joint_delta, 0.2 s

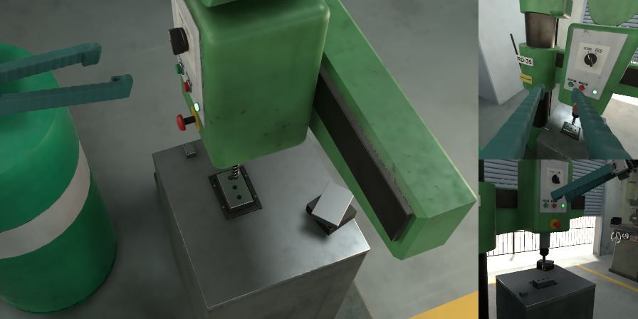R joints -36 -5 82 -58 70 65, 783 126 557, 82 -38 -42, -42 -91 0, 91. Torso joints 190. Camera 157 -444 1450, 50 21 -84, 41 -91 1

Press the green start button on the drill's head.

R499501496503505497500
